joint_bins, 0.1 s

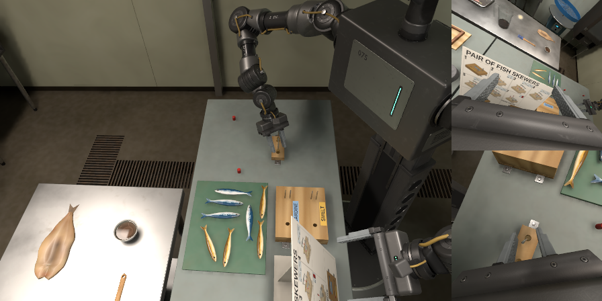R joints 44 65 -89 131 -42 -22 -137, 268 -243 59, 0 47 -88, 100 0 0, 38. L joints 82 82 -60 130 -58 3 -56, 488 350 415, 60 -47 -64, -42 -87 25, 110. Torso joints 883. Base. Camera 788 520 1164, -24 -59 -77, -88 46 -8

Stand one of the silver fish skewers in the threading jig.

128 128 128 128 128 128 128 1 128 128 128 128 128 128 128 255 128 128 128 128
